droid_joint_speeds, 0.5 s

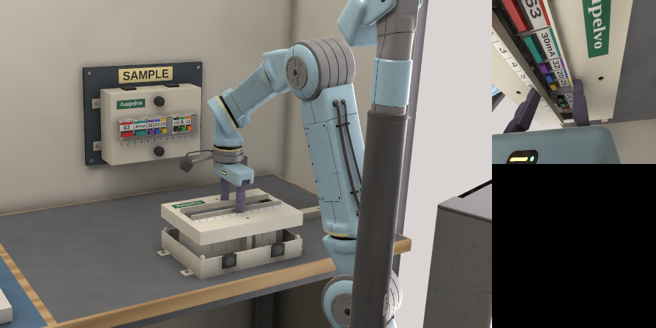R joints -10 12 -25 111 -13 68 70, 466 -80 114, 0 0 -100, 96 -28 1, 52. Torso joints 393. Base. Camera -511 980 621, 63 -72 -28, -75 -66 4

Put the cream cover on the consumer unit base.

[0.01, 0.03, 0.01, 0.07, 0.06, -0.12, 0.00, 0.41, 0.000, 0.000, 0.000, 0.000]
